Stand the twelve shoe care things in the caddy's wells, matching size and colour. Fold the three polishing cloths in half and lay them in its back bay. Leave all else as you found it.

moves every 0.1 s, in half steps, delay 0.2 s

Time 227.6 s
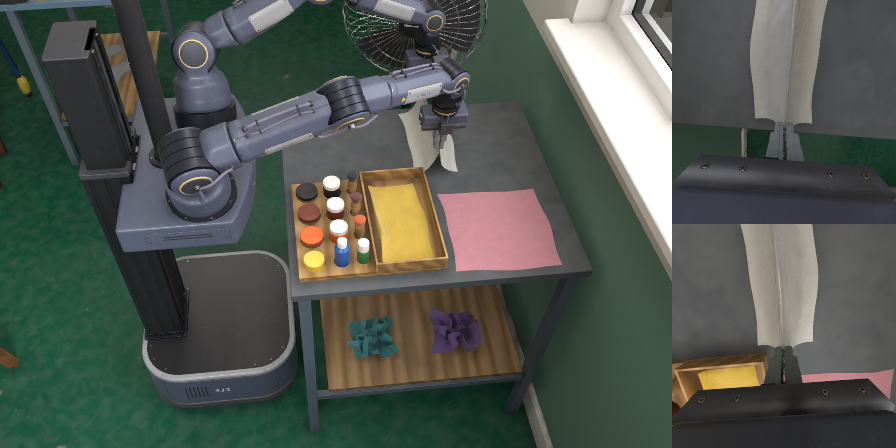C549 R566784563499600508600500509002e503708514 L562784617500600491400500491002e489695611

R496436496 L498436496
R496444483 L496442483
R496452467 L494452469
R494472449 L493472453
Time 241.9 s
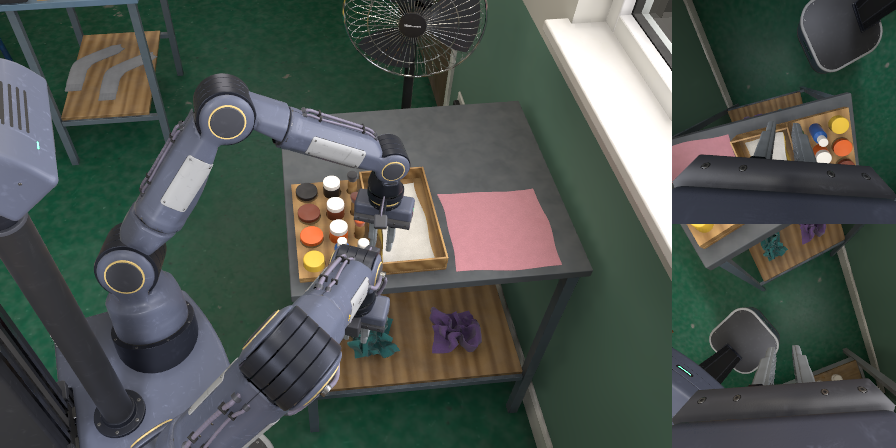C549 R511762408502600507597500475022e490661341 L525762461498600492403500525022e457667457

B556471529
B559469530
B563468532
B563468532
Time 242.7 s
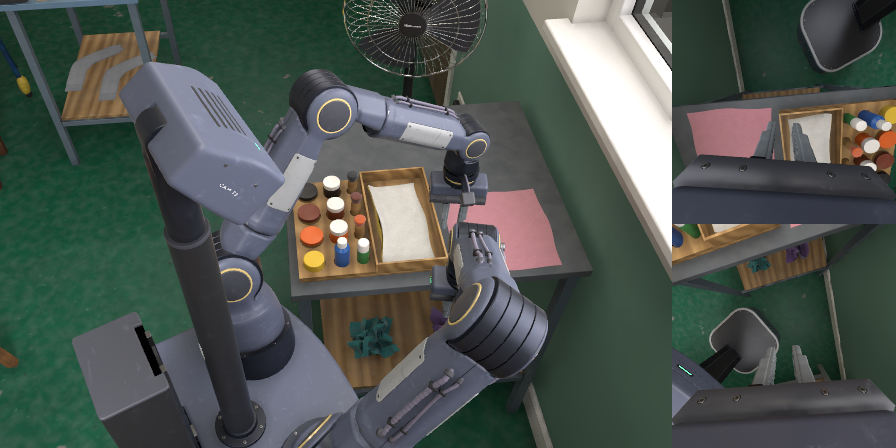C549 R559762421500600508600500492022e550661351 L564762476499600492400500508022e498667459

B552473527
B547475525
B543478522
B536481518
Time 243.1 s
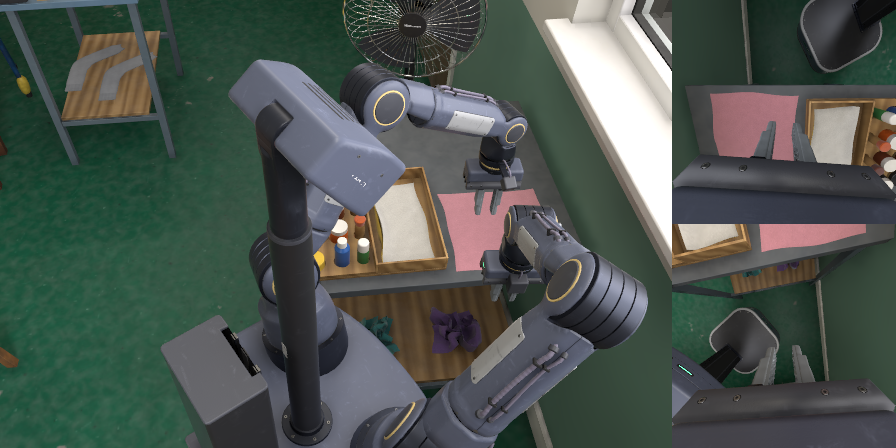C549 R582762430500600508600500501022e579661360 L582762485500600492400500499022e518667463

B530484515
B522488511
B514492507
B507496504
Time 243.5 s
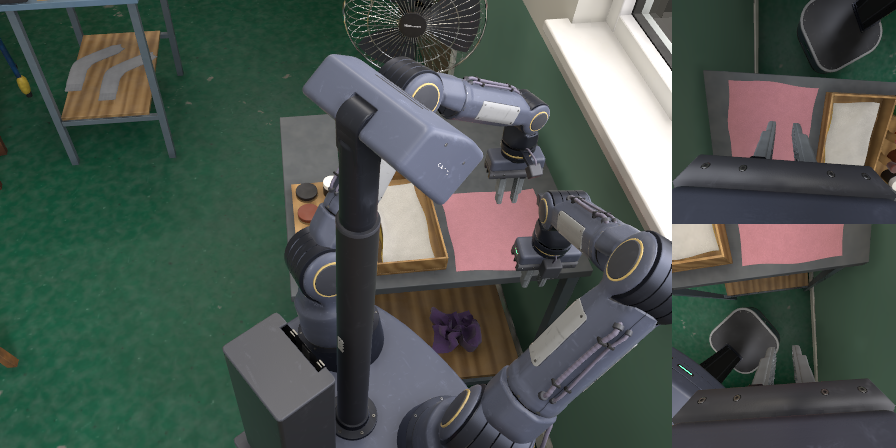C549 R599762439499600508600500507022e600661368 L595763493500600492400500493022e532667468

hold
hold
hold
hold
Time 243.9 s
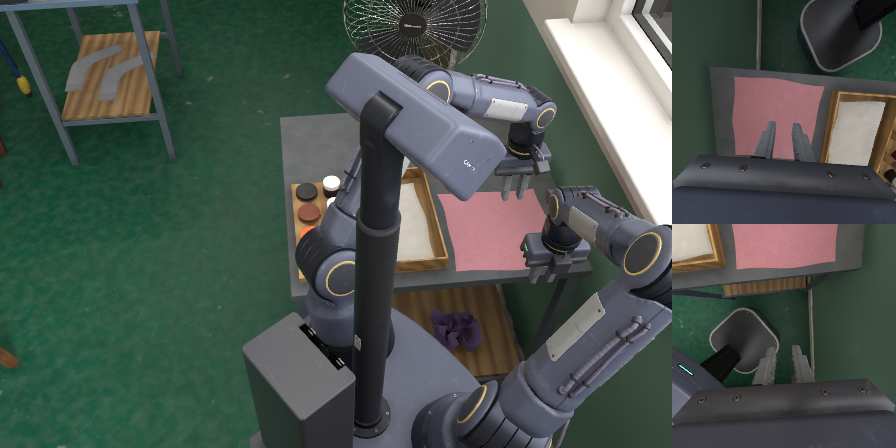C549 R601762440499600508600500508022e603661369 L596762495501600492400500492022e534667468

R501508514500500500528 L501508514500500500528
R500518531 L500518531
R498530551 L497530553
R498540567 L498540564
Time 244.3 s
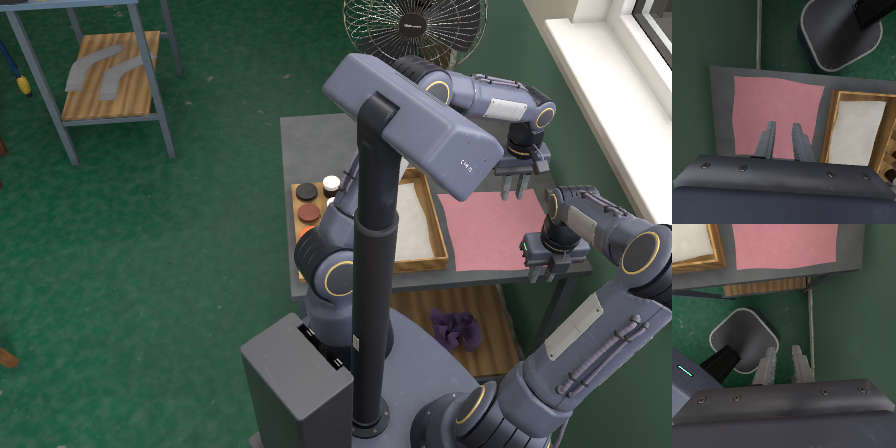C549 R601764442499600508600500508022e603663373 L597764497501600492400500492022e535669470

R499546575 L499546575
R499546578 L499546578
R501546579 L498546580
R502546578 L499546578
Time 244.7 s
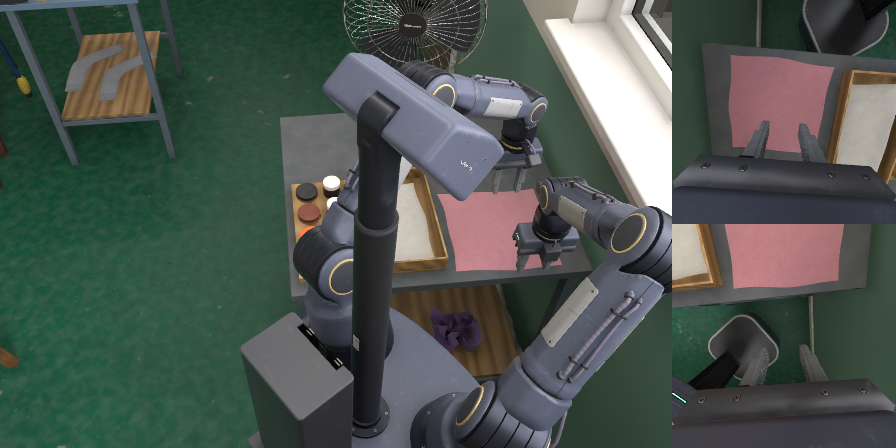C549 R601773457499600507600500508050e605672389 L597773512501600491400500492050e540679478

R500546577 L500546577
R499552575 L499550575
R500562565 L500562565
R500572550503500500500 L500572550
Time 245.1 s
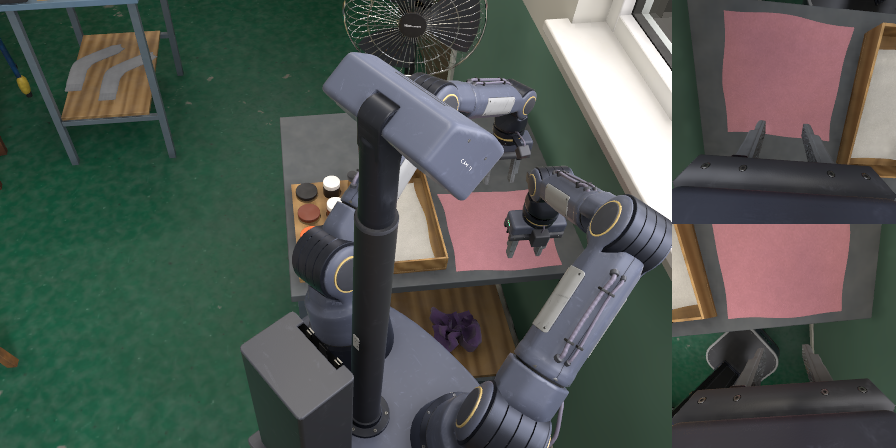C549 R602782472499600507600500508050e605681401 L597782527501600491400500492050e543689485

R501572527 L499572526
R499568507 L499568507
R501554498 L501554498
R501538498 L500538497
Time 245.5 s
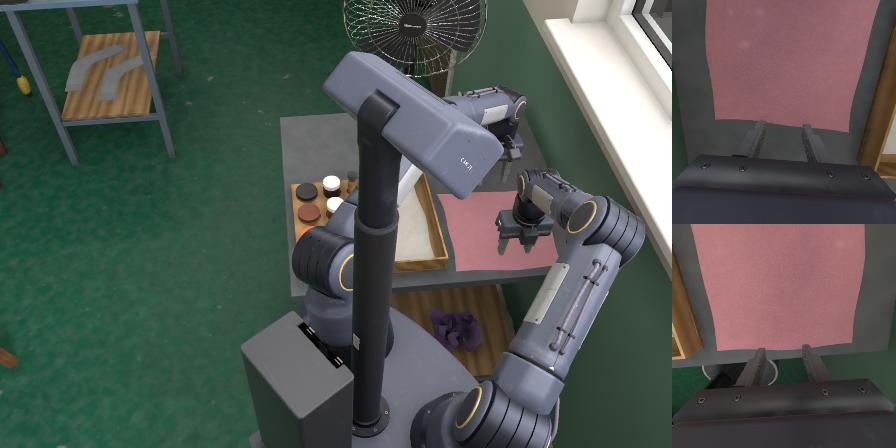C549 R602797483499600507600500509050e604695412 L597797538500600491400500492050e546706492

R500518497 L500518497
hold
R500498497
hold
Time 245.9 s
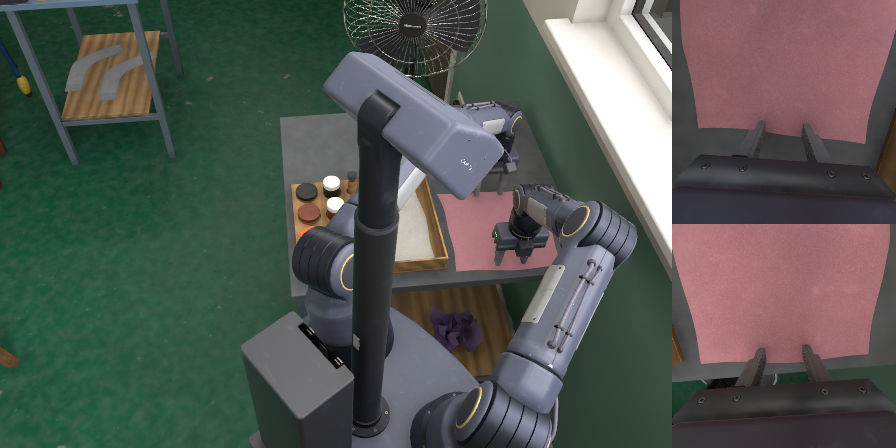C549 R602806483499600508600500508050e604700415 L598806538501600491400500492050e547712493

hold
hold
R501498496
hold
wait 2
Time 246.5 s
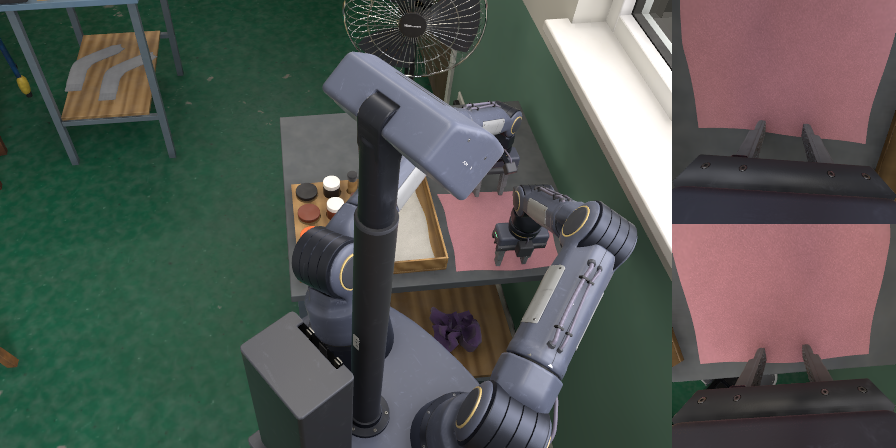C549 R602806483499600508600500508050e604700415 L598806538501600492400500492050e547712493

R498500496
R498502496 L500500494502498501500
R498504496 L500504494
R498504496500498500500 L500504494
R498504496 L500504494
L500502494
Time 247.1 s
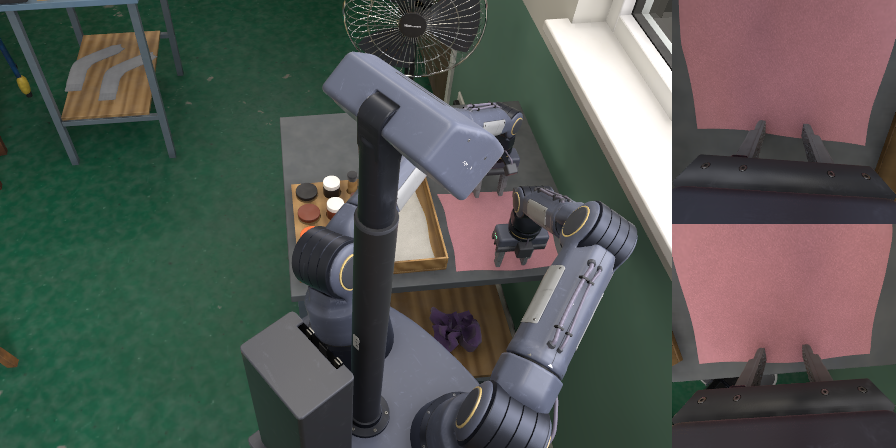C549 R602807483499600508600500509050e604700415 L598806538500600492400499491050e548712493

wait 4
L498500496
hold
hold
R500500497500500500495 L498500496500500500495
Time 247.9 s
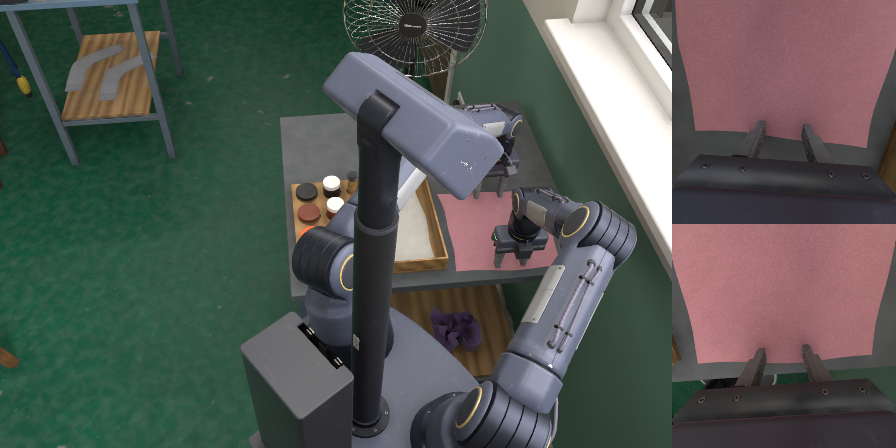C549 R602807483499600508600500509050e604701415 L598807537500600492400500491050e548712493

hold
hold
R498500499500500500495 L498500496500500500495
hold
R500500497500500500495 L500500497500500500495
